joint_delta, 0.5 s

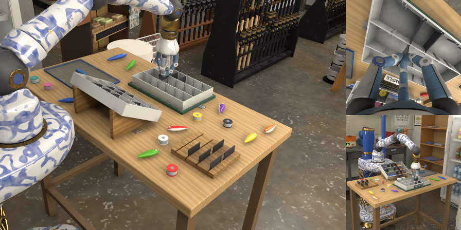R joints -12 60 -22 56 24 70 82, 671 40 67, -1 7 -100, -1 -100 -7, 0, tips 0 -10 146, 6 4 145, -5 4 146. Torso joints 504. Base. Camera -226 -800 647, 64 56 -53, 68 -73 6

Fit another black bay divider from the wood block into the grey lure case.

R501515504504503481497500t500510495i490494494m512493492 B500500500
